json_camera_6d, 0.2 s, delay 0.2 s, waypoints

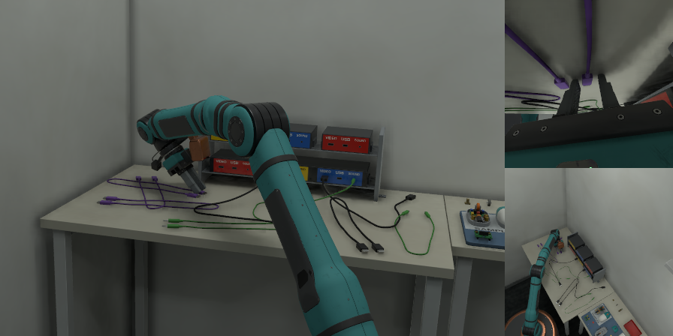R -158 60 1939, 58 81 1, 30 -23 93, 31. Camera 565, 4 -97 -25
{"arm": {"position": [-0.158, 0.060, 1.939], "rotation": [-0.753, 0.538, 0.379, 0.304, -0.225, 0.925], "gripper": 0.031}}

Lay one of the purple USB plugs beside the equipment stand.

{"arm": {"position": [-0.159, 0.060, 1.939], "rotation": [-0.754, 0.537, 0.378, 0.304, -0.225, 0.926], "gripper": 0.000}}
